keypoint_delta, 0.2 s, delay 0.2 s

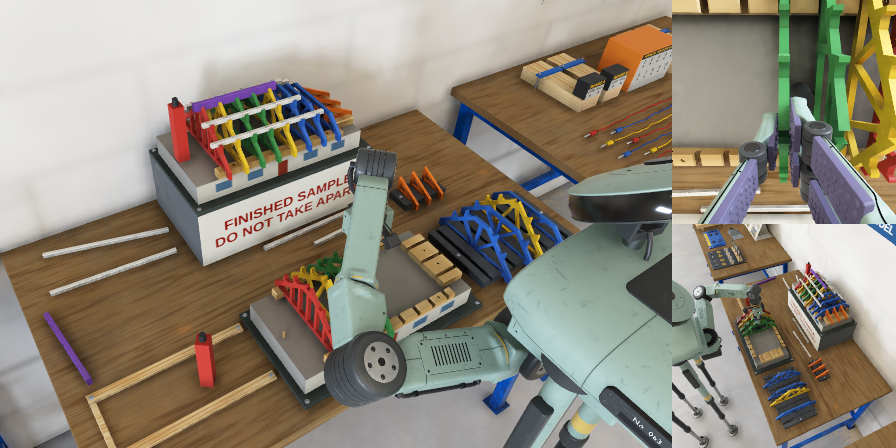R 115 888 837, 0 100 0, -82 0 -57, 7. Base. Camera 1062, 5 68 73, 100 -7 0

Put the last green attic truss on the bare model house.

R500500500514501510486501490 B500500500
